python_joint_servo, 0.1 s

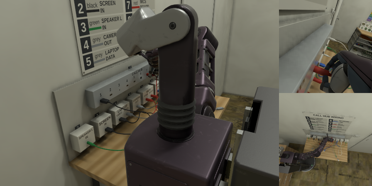R joints -14 124 -13 81 -93 50 -70, 448 -613 1058, 41 -1 -91, -9 -100 -3, 2, tips 11 29 89, 15 50 92, 5 38 53, -8 36 47, -18 35 43. Torso joints 621. Base. Camera -82 302 1422, 51 -76 -40, -84 -54 -5
arm.servo_j([-0.251, 2.169, -0.225, 1.414, -1.622, 0.868, -1.215])
arm.gripper.move(0.002)
arm.move_thumb(0.011, 0.029, 0.089)
arm.move_index(0.015, 0.050, 0.092)
arm.move_middle(0.005, 0.038, 0.053)
arm.move_ring(-0.008, 0.036, 0.047)
arm.move_little(-0.018, 0.035, 0.043)
torso.move(0.621)
base.move(0.000, 0.000, 0.000)

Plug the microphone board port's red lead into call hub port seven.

arm.servo_j([-0.239, 2.168, -0.234, 1.423, -1.625, 0.866, -1.218])
arm.gripper.move(0.005)
arm.move_thumb(0.011, 0.026, 0.089)
arm.move_index(0.015, 0.052, 0.092)
arm.move_middle(0.005, 0.037, 0.054)
arm.move_little(-0.018, 0.034, 0.043)
base.move(0.000, 0.000, 0.001)
